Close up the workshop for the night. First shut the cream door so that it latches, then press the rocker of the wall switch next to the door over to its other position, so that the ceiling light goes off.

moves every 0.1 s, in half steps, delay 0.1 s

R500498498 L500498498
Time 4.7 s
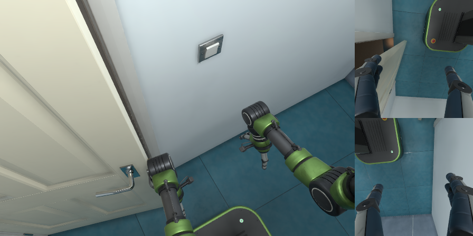C565 R571778341500600500453500588126t500425646i512574647m488574647e601691285 L490778295500600500547500412126t500575645i512426647m488426647e505691233

L502496498
L502492498502500502500
L505482495509498504500
L507466493516496509500
L510442488525496514500
R502500498 L512418486532494518500
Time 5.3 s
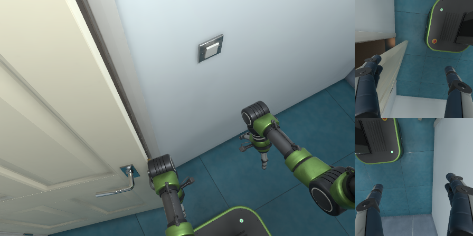C565 R571778341500600500453500588126t500425646i512574647m488574647e601691285 L490775295498600504548504412126t500575645i512426647m488426647e506691229

L509398482537492522500
L505384483539492523500
L497376482541492523500
L489372484539490523500
L476372482539488523500
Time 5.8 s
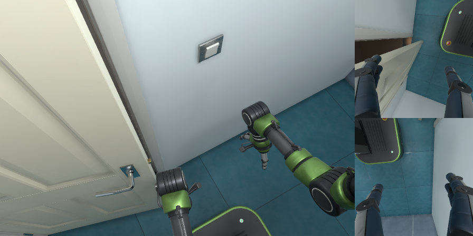C565 R571778341500600500453500588126t500425646i512574647m488574647e600691285 L491755292483595528549533419126t500575645i512426647m488426647e511689207

L464374482535486524500
L446384482535484524500
L425396481533480524500
L405420481531478525500
L389448484527478523500
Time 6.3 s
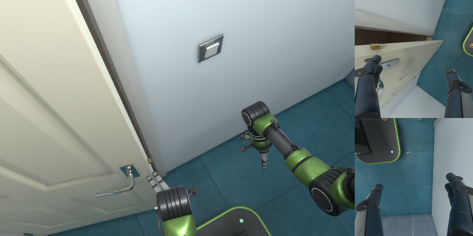C565 R571778341500600500453500588126t500425646i512574647m488574647e600691285 L482730289464580547549559436126t500575645i512426647m488426647e516684192

L384478487522480520500
L387500495518484519500
R500498500 L405512503513490516500
R498496502502500502500 L428514518510494512500
R493488505505500503500 L451512530508496509500
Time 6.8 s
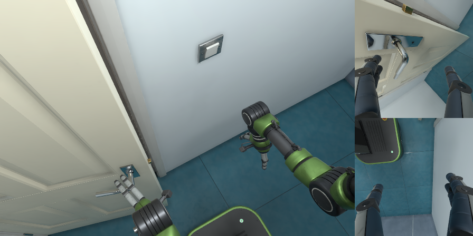C565 R571778341500600500453500588126t500425646i512574647m488574647e600691285 L460724288448566553547575453126t500575645i512426647m488426647e528683195

R487480508509500504500 L469508540
R478462514516500509500 L472504546505500505500
R470446522525500512500 L466504547505502505500
R462430527532500516500 L452512550505506507500
R455416533536500518500 L444524549505508507500
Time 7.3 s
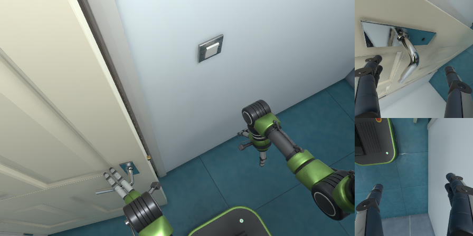C565 R567773343495600508453491588126t500425646i512574647m488574647e602691282 L451725296444561556543579457126t500575645i512427647m488426647e524687202

R455408533536500520500 L442542551507512507500
R456402535539500521500 L445560553509516506500
R456400535539500521500 L451574556509520506500
R457398532536500520500 L458582559507520507500
R457396532536500520500 L465582562507520505500
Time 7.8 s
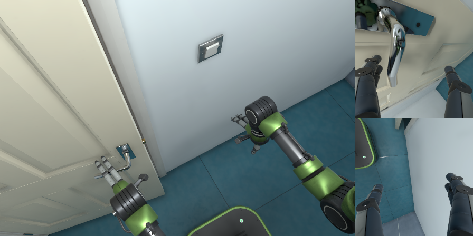C565 R558754351482592534456462581126t500425646i512574647m488574647e607691275 L440735307446555564535584458126t500575645i512426647m488426647e518690212

R457394532536500520500 L467576563505516503500
R458394534536500520500 L469560563502512502500
R458392534534500518500 L469540565502508502500i500505502
R460390534534500518500 L473520562i500506503
R460388534534500518500 L478508555i500506503
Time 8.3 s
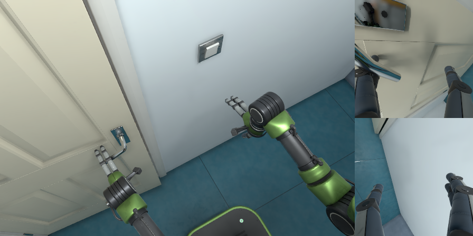C565 R548732359471578555463437569126t500425646i512574647m488574647e609691272 L432748321452550572528586458126t500575645i512422645m488426647e509691223

R460388534534500518500 L481504542i500506503
R461390532532500516500 L487502531i500506503
R463394529530500517500 L490500524i500506503
R466400527527500515500 L493500520i500506502
R472412524525500512500 L496492513i500506502
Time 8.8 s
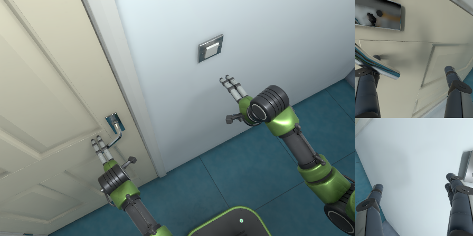C565 R539709366462559571472419552126t500425646i512574647m488574647e608691274 L428749330453550573528586458126t500575645i512425646m488426647e503691231

R475426519520498510500 L498480509
R481444516516500507500 L500462508
R486460513509500506500 L503444507
R493474507 L505432507i500496499
R496484503505500503500 L509428504i500491498
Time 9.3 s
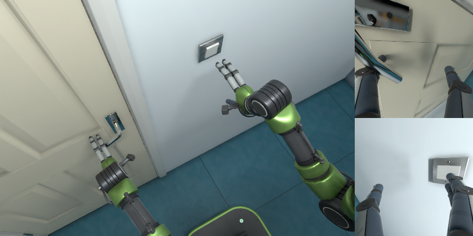C565 R534694370458546578478411541126t500425646i512574647m488574647e605691277 L427745331453550573528587459126t500575645i512436650m488426647e503691231

R500492500 L507432505i500489497
L507440505498500500500i500487496
R502498500 L503456504i500487495
Li500486494
Li500486494
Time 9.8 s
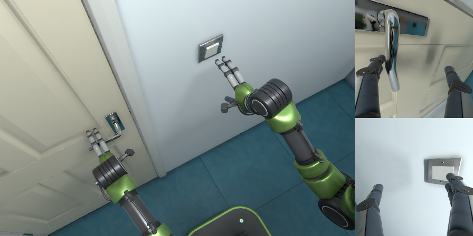C565 R534692371458544579479410539126t500425646i512574647m488574647e605691278 L429733331453550573527586458126t500575645i512433649m488426647e503691231

Li500485494
Li500486494
Li500486494
Li500487494
Li500487494
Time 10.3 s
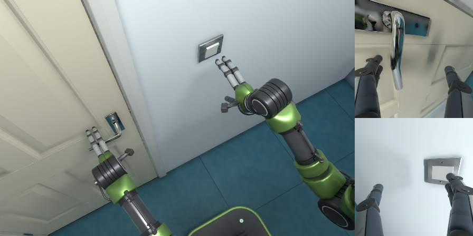C565 R534691371458544579479410539126t500425646i512574647m488574647e605691278 L429732331453550573527587458126t500575645i512427647m488426647e503691231

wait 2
R498500509 L502490500
R492500520 L506486491
R484502534 L514482477
R481502540 L523482459i500501500
R483502538 L532480441i500508504
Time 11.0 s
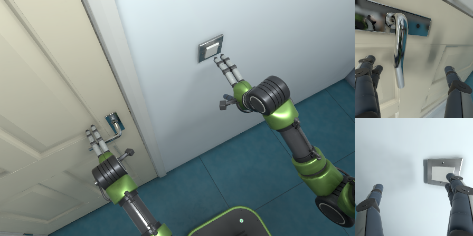C565 R532692374458544579479410539126t500425646i512574647m488574647e603691280 L429730330453550573527587458126t500575645i512416642m488426647e504691230

R486500533 L539480428i500509504
R488498525 L544484419i500507503
R492498520 L546488418
R492498514 L543494423i500502501
L536496432
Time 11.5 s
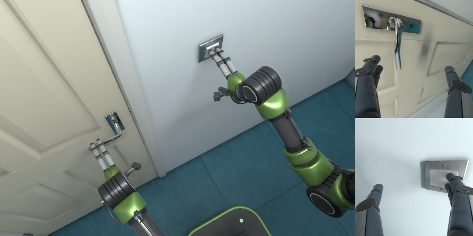C565 R529692381458544579479410539126t500425646i512574647m488574647e598691285 L437727316453551572528586458126t500575645i512425646m488426647e514691218

R502502498 L531498445
R506504489 L523498457
R515506473 L515500473
R524508455 L509498482
R535510437
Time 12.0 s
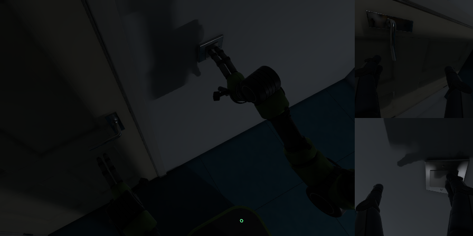C565 R529693381458544579479410539126t500425646i512574647m488574647e599691285 L442726306453551572528586458126t500575645i512426647m488426647e522689209

R541514423
R542514421
R541514425 L502500498
R533512437
R527510450
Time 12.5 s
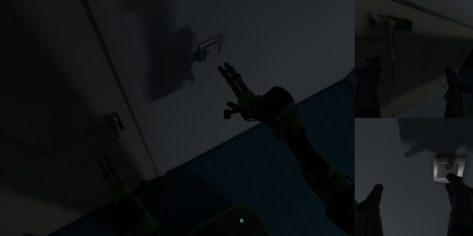C565 R536695366458544579479410539126t500425646i512574647m488574647e610691272 L443726304453550572528586458126t500575645i512426647m488426647e523688209

R518506466
R512504479
R506502489
hold
hold
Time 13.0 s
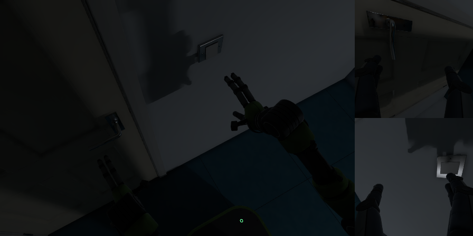C565 R540697359458544579479410539126t500425646i512574647m488574647e617690266 L443727304453550572528586458126t500575645i512426647m488426647e523688209

hold
hold
hold
L502498498
hold
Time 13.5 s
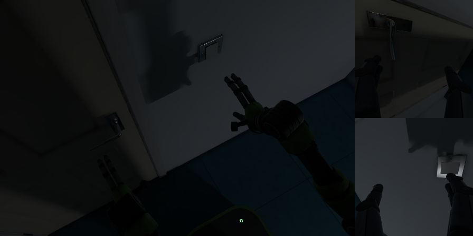C565 R540697359458544579479410539126t500425646i512574647m488574647e617690266 L443727304453551572528586458126t500575645i512426647m488426647e523688209

hold
L502498498
hold
hold
hold
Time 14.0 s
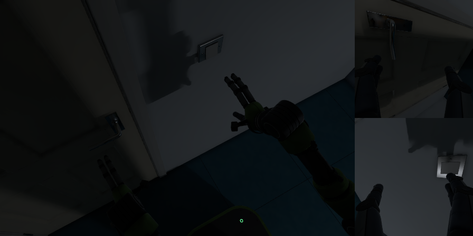C565 R540697359458544579479410539126t500425646i512574647m488574647e617690266 L443726304453551572528586458126t500575645i512426647m488426647e523688209

done
